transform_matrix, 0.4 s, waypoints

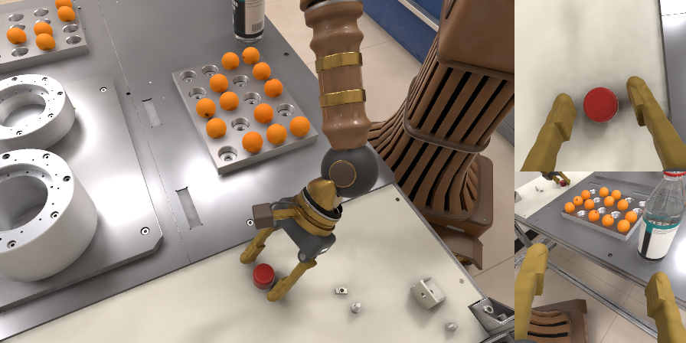R 411 -51 212, 11 90 -43, 90 -27 -34, 100. L 309 680 19, 33 51 -79, 83 -55 -1, 54. Camera 261 869 553, 19 -55 -81, -93 -36 2
right matrix: 0.420 0.901 0.106 0.411 0.355 -0.271 0.895 -0.051 0.836 -0.338 -0.433 0.212; gripper: 0.100
left matrix: 0.442 0.832 0.335 0.309 0.656 -0.554 0.512 0.680 0.612 -0.007 -0.791 0.019; gripper: 0.054

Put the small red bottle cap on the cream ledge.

right matrix: 0.419 0.902 0.107 0.411 0.354 -0.271 0.895 -0.051 0.836 -0.337 -0.433 0.212
left matrix: 0.438 0.833 0.340 0.306 0.659 -0.554 0.509 0.676 0.612 0.001 -0.791 0.038; gripper: 0.058
